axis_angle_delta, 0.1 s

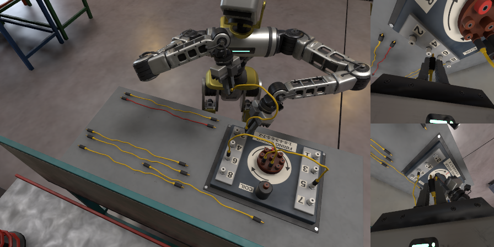R 312 -52 345, 24 23 -94, -70 72 0, 15. L 382 42 177, 22 -40 -89, 96 25 12, 15. Base. Camera 985 -142 1033, -59 -9 -80, -7 100 -5

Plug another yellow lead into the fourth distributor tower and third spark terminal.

right position: 1.1 6.0 -1.6; rotation: 0.07 -0.03 -1.00 4.3; gripper: 0.0
left position: 1.2 6.1 0.3; rotation: -0.76 0.29 0.58 2.8; gripper: 0.0
base: 0.0 0.0 0.0
